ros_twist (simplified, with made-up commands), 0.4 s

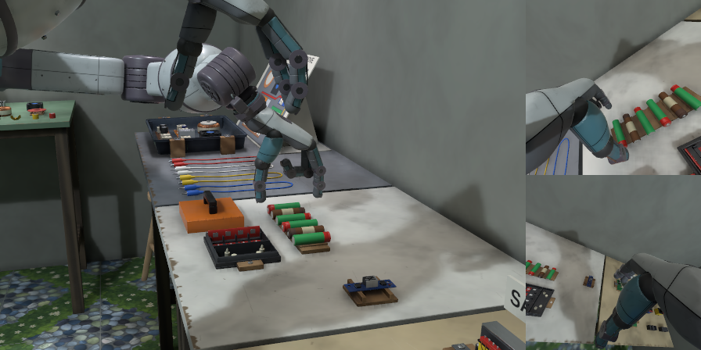R 777 -293 292, 0 0 -100, 100 0 0, 119, tips 21 -14 152, 30 130 154, 6 130 155. L 851 99 52, -1 0 -100, -96 -28 1, 64, tips 22 -1 153, 21 -116 154, 8 -55 93. Camera 835 -1022 395, -3 96 -27, 100 3 -1

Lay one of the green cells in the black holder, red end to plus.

right_twist: {linear: {x: 0.000, y: 0.000, z: 0.000}, angular: {x: 0.00, y: 0.00, z: 0.00}}
right_gripper: {position: 0.119}
right_thumb: {thumb_x: 0.000, thumb_y: 0.000, thumb_z: 0.000}
right_index: {index_x: 0.000, index_y: 0.000, index_z: 0.000}
right_middle: {middle_x: 0.000, middle_y: 0.000, middle_z: 0.000}
left_twist: {linear: {x: -0.006, y: -0.001, z: -0.007}, angular: {x: 0.00, y: 0.00, z: 0.00}}
left_gripper: {position: 0.060}
left_thumb: {thumb_x: 0.000, thumb_y: -0.009, thumb_z: -0.001}
left_index: {index_x: 0.000, index_y: 0.010, index_z: -0.001}
left_middle: {middle_x: 0.000, middle_y: 0.000, middle_z: 0.000}
